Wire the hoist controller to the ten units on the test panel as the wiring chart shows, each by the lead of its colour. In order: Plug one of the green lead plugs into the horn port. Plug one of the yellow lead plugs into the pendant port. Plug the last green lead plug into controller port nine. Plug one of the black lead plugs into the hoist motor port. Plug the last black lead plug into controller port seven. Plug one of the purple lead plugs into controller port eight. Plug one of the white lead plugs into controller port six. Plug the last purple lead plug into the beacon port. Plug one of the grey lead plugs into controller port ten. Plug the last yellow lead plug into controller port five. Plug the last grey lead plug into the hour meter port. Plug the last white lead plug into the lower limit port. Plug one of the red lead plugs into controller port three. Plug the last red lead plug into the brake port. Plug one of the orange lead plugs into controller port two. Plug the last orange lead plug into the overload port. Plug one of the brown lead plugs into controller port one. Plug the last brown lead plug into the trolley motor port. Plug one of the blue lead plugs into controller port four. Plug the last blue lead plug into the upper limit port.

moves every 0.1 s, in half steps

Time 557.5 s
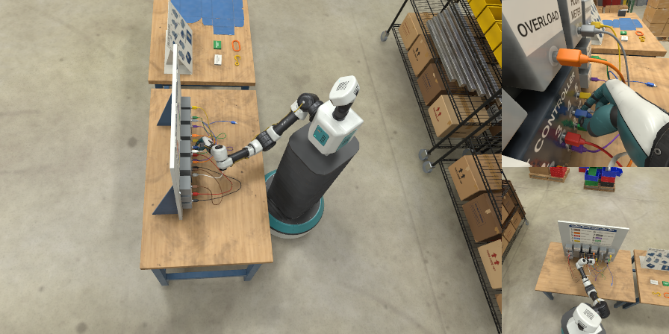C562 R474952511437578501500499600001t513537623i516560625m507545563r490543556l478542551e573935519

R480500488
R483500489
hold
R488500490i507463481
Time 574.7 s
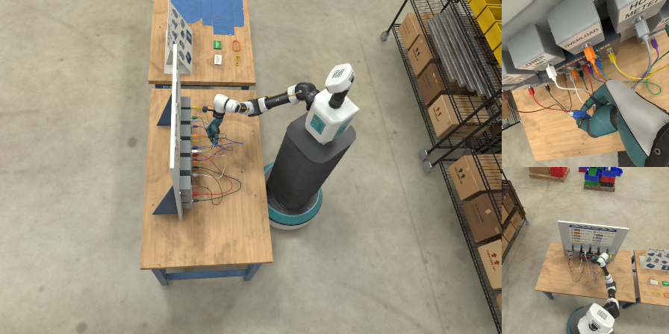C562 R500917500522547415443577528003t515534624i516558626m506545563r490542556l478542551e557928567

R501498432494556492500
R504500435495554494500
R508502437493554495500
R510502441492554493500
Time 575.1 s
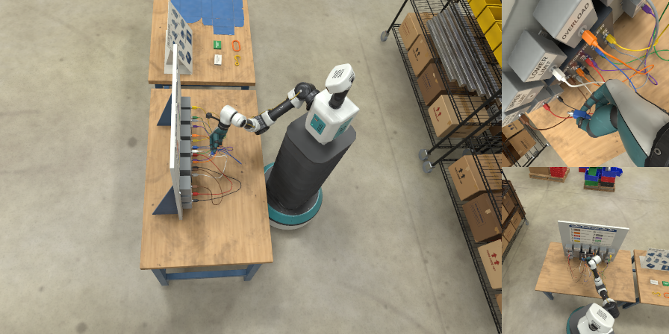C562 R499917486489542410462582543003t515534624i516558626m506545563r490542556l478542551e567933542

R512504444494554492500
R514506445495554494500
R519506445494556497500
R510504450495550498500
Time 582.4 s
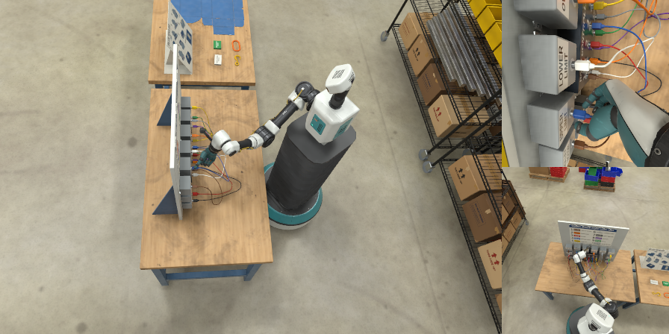C562 R478921465442542430503587550017t515525625i515569625m507544573r490541564l478540558e569916515

R541486522m500500501r500500502
R555486528r500499501l501499501
R561484527r500499501
R564484523
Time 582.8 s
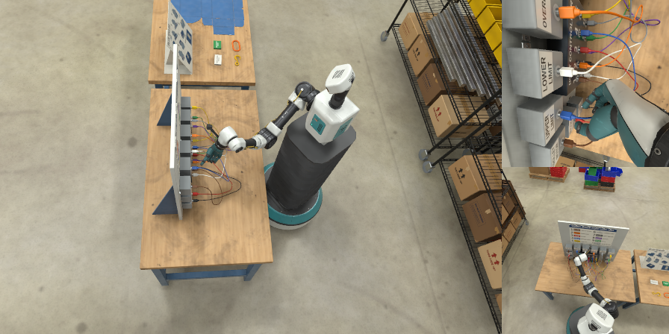C562 R486919469442542430503587550017t515525625i515569625m507544574r490540566l479539560e574923515

R566484518
R563470499496490500500
R557448475488476502500
R547432456481466503500
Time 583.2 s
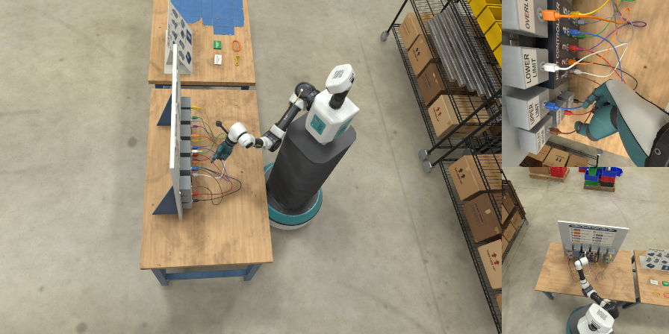C562 R500912470447538424498589546017t515525625i515569625m507544574r490540566l479539560e580926513

R542424447478462505500
R542422442477460507500
R545422443477460507500
R548420444477462507500
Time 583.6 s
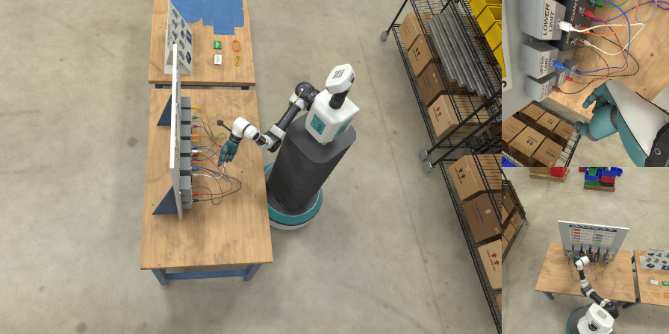C562 R509896458470523408484594529017t515525625i515569625m507544574r490540566l479539560e579921510

R549422447479462507500
R550422449479460507500
R552422453479460507500
R553422455479462507500
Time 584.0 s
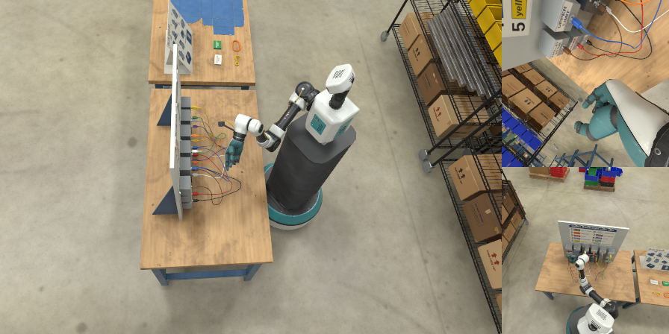C562 R520880446496507400474596508017t515525625i515569625m507544574r490540566l479539560e576915507

R554424456479464507500
R552430462481466507500
R550438465483470507500
R542448472487474505500
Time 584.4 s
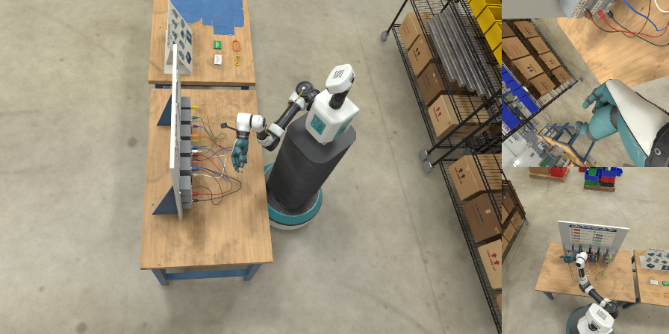C562 R531865438520494402470595488017t515525625i515569625m507544574r490540566l479539560e574909505

R535456477488478504500
R523470488492486502500
R513486495
hold
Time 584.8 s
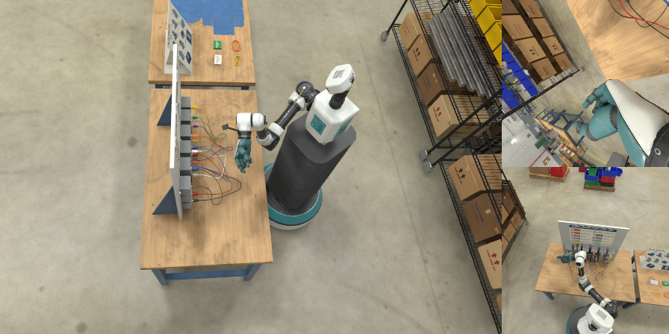C562 R536859435530489405470593480017t515525625i515569625m507544574r490540566l479539560e573906504

hold
hold
hold
hold
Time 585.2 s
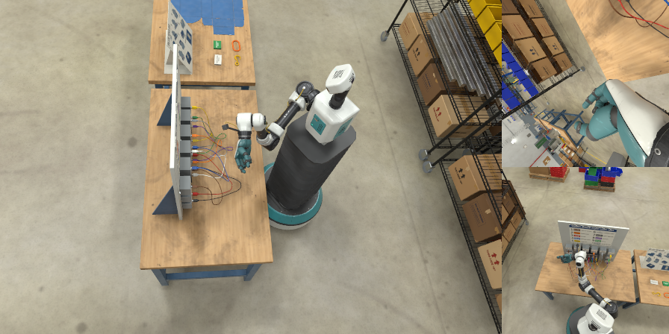C562 R537859435530489405470593480017t515525625i515569625m507544574r490540566l479539560e573907504

hold
hold
hold
hold
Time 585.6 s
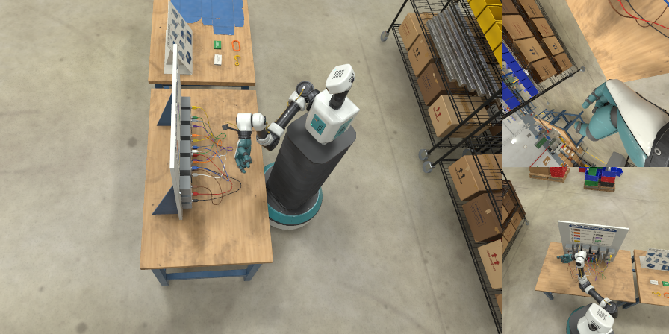C562 R537859435530489405471593480017t515525625i515569625m507544574r490540566l479539560e573907504

done
